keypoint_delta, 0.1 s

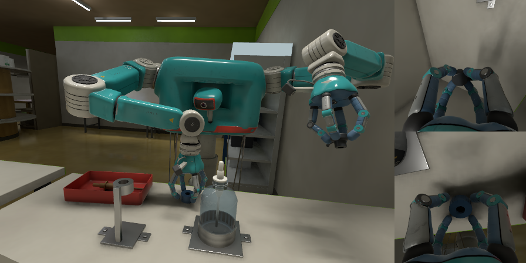R -13 288 519, 0 100 1, -46 -1 89, 53, tips 0 -34 122, 33 0 122, 0 32 122, -33 0 122. L 282 66 363, -5 86 -51, -62 38 69, 23, tips 0 17 123, 18 0 122, 0 -19 122, -19 0 122. Base. Camera 309, 1 19 98, 100 -5 0

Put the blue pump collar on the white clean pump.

R500504501503500492496500506t500497501i505500501m500505501r496500501 L500500500509494490491506510t501485492i478495488m503525486r521495488
